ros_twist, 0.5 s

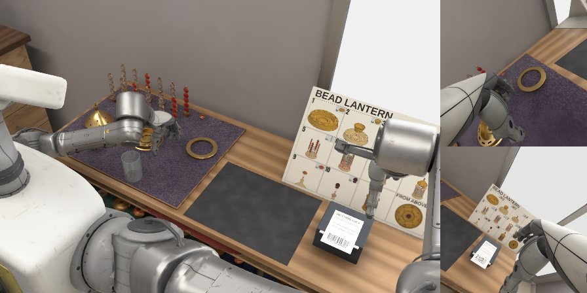R 474 -499 322, -1 0 -100, 100 0 -1, 104, tips 9 -10 133, 25 112 135, 6 113 135, -11 113 131. L 604 124 59, 0 1 -100, -100 4 0, 74, tips 11 -6 134, 25 -102 136, 6 -90 136, -11 -93 131. Base. Camera -176 -510 939, 65 37 -67, 50 -86 2

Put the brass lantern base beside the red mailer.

right_twist: {linear: {x: 0.000, y: 0.000, z: 0.000}, angular: {x: 0.00, y: 0.00, z: 0.00}}
right_gripper: {position: 0.104}
right_thumb: {thumb_x: 0.000, thumb_y: 0.000, thumb_z: 0.000}
right_index: {index_x: 0.000, index_y: 0.000, index_z: 0.000}
right_middle: {middle_x: 0.000, middle_y: 0.000, middle_z: 0.000}
right_ring: {ring_x: 0.000, ring_y: 0.000, ring_z: 0.000}
left_twist: {linear: {x: -0.001, y: 0.000, z: 0.001}, angular: {x: 0.00, y: 0.00, z: 0.00}}
left_gripper: {position: 0.059}
left_thumb: {thumb_x: 0.004, thumb_y: -0.013, thumb_z: 0.000}
left_index: {index_x: 0.000, index_y: 0.013, index_z: 0.000}
left_middle: {middle_x: 0.000, middle_y: 0.016, middle_z: 0.000}
left_ring: {ring_x: 0.000, ring_y: 0.016, ring_z: 0.000}
cmd_vel: {linear: {x: 0.000, y: 0.000}, angular: {z: 0.000}}
